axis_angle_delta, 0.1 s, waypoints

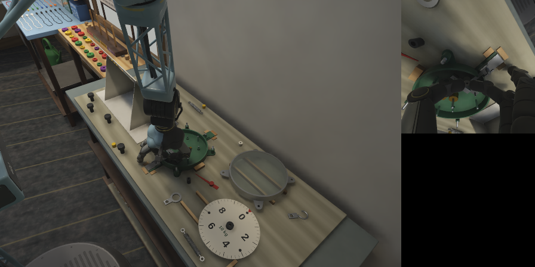R 565 -41 37, 9 15 -98, -65 76 6, 7, tips 0 -18 158, 30 95 176, 0 12 160, -30 103 173. Camera 268 -573 722, 46 56 -69, 78 -63 1

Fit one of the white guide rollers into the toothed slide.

position: -0.1 -0.1 -0.1; gripper: 0.0; thumb: 0.0 0.2 -0.1; index: 0.0 0.1 0.0; middle: 0.0 -0.2 -0.1; ring: 0.0 0.1 -0.1
